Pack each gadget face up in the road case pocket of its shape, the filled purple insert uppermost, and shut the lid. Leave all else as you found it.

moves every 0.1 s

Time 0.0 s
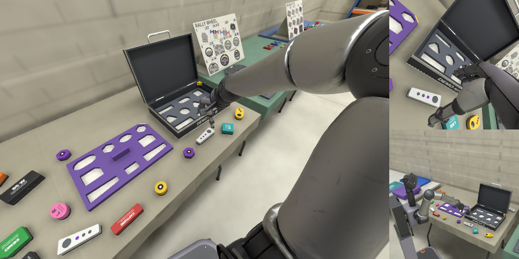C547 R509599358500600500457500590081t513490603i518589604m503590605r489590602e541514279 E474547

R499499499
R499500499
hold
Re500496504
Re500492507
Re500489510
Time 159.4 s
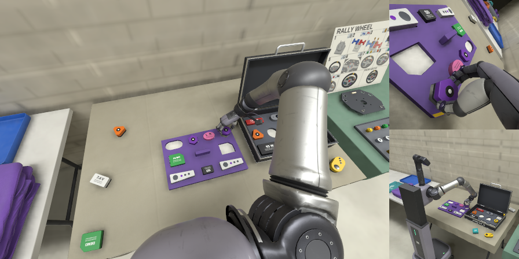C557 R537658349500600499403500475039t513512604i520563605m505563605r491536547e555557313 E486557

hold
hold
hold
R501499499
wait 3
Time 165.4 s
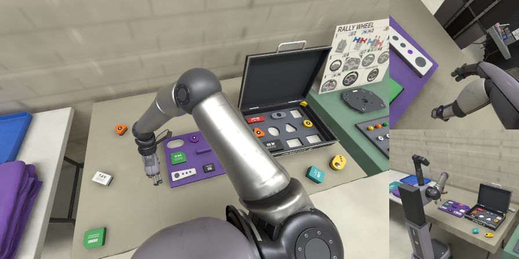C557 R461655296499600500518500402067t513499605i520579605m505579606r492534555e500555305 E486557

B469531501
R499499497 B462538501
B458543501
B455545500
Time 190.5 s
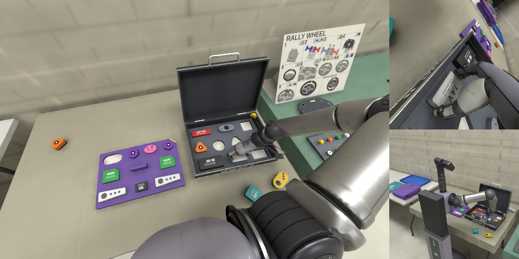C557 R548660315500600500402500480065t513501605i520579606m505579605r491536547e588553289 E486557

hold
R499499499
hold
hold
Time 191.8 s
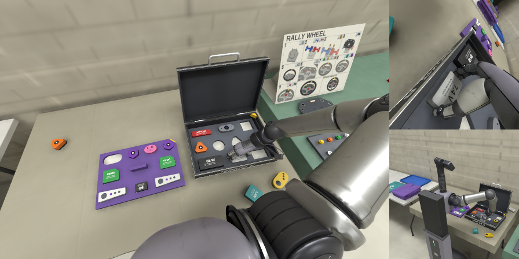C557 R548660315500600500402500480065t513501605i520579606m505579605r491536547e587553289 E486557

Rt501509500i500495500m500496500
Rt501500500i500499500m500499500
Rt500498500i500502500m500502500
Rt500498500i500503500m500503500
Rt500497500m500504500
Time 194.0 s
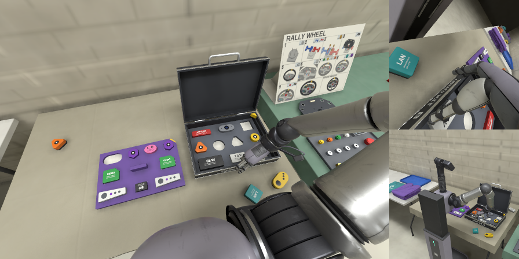C557 R551645301500600501410501456081t512492604i520586605m505586605r491534555e585537280 E486557

R518506430499462500500
R515519438499467500500
R511530454499475500500
R506534473
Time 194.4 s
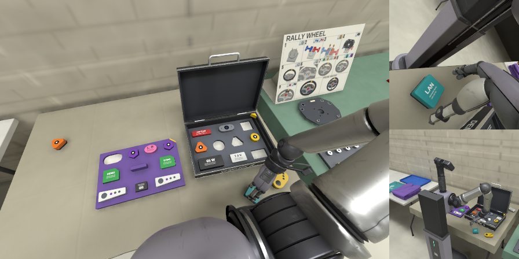C557 R557651279500600500435500424081t512492604i520586605m505586605r491534555e584536280 E486557

R502528488
R500517496
hold
hold
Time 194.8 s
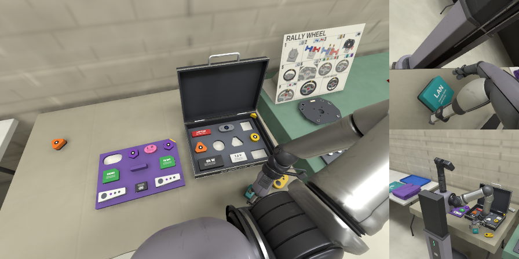C557 R557657277500600500438500422081t512492604i520586605m505586605r491534555e585542284 E486557

hold
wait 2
R500506500t500505500i500497500m500496500
R500513501t500506500i500496500
R500517501t500506500i500496500m500496500
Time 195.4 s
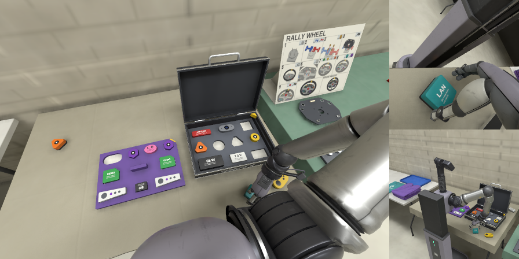C557 R558659277500600500437500422072t513497604i520582606m505583605r491534555e586544285 E486557

R499517501t500505500i500496500m500495500
R499512500t500501500i500498500m501500500
Rt500506501i500498500m500498500
R499502500t500501500i500498500m500498500
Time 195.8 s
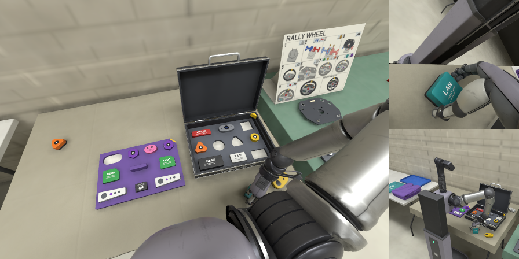C557 R557663277500600500437500422065t513502605i520579606m505580605r491534555e587549287 E486557

Rt500506500m500497500
Rt500512500i500495501m500494500r500500498
Rt500498500i500499500m500499500r501500500
hold
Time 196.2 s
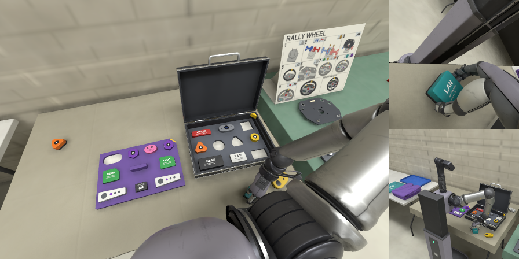C557 R557663277500600500437500422057t513507605i520576606m505576605r492534555e587549287 E486557

Ri500502499r500500501
Rt500502500i500498500m500496500
Rt500503500i500496500
Ri500495500m500495500
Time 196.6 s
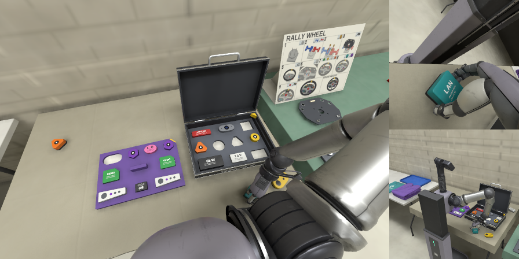C557 R557663277500600500437500422058t513504605i520575606m505574605r492534555e587549287 E486557

Rt500503500m500495500
Ri500496500m500495500
Rt500503500i500495500m500495500
Rt500498500m500500499
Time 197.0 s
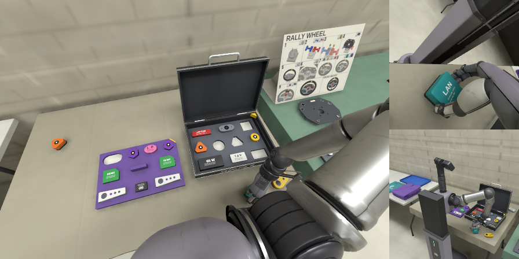C557 R557663277500600500437500422052t513506605i520570606m505570606r492534555e587549287 E486557

Rt500499500i500501500m500499500
Rt500507500i500498500m500497499r500500499
Rt501516499i500495500m500493499r500500497
Rt501518498i499492499m500491498
Ri499492499
Rt500517498i499490499m500489498r500500498
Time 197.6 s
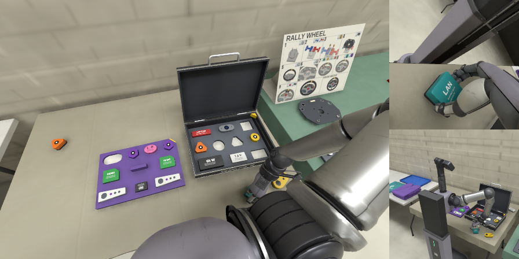C557 R557663277500600500437500422049t513507605i520569605m505569605r492534552e587549287 E486557

Rr500500498
R499497500r500500498
R499486500r500500498
R500472501
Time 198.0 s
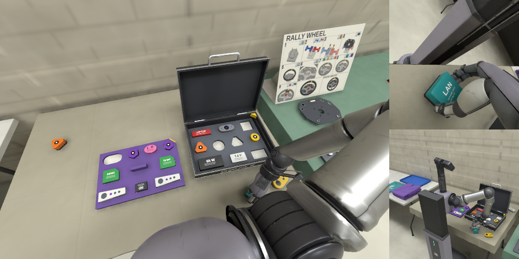C557 R557661277500600500438500422049t513507605i520568605m505568605r492534550e587548286 E486557

R500454508500502500500m500491498r500501498
R501443518501504499500
R502448538501509499500
R504462557501514499500t501518498i500492499r500501498
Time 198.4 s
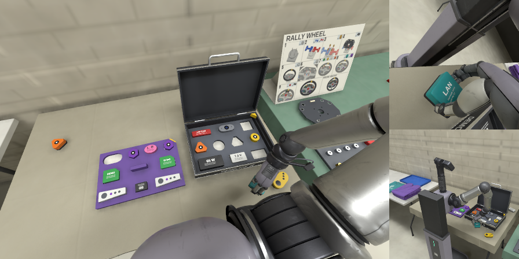C557 R558645285501600501433501426049t513507605i520568605m506568605r492535548e583534279 E486557

R506478573501518499500
R507490581501519499500
R506496583501520499500e501522525
R506498583501520499500
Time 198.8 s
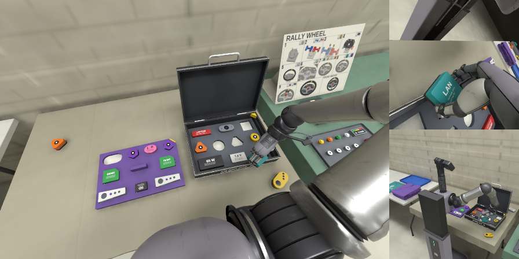C557 R561642307502600501421502439049t513507605i520568605m506568605r492536547e583537282 E486557

R506499584502521498500
R506500584502521498500
R507501584502521498500
R506504582502520498500
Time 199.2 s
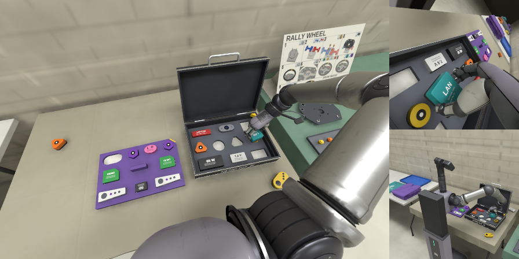C557 R564642338505600501408505462049t513507605i520568605m506568605r492536547e581546293 E486557

R506514577502519498500
R505526567502517498500
R503534546
R501535525
